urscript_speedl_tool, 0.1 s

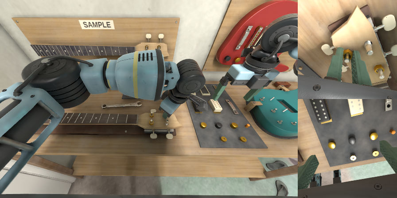R 311 278 277, 0 100 0, 100 0 -1, 110. L 77 366 262, -13 98 12, -66 0 -75, 16. Base. Camera 1294, 0 72 69, 100 0 0

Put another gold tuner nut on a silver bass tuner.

speedl(in_tool([0.000, 0.000, 0.000, 0.00, 0.00, 0.00]), a=5) # right
rq_move(2) # right
speedl(in_tool([-0.001, 0.006, -0.009, 0.33, -0.05, 2.14]), a=5) # left
rq_move(255) # left
set_base([0.000, 0.000, 0.00])
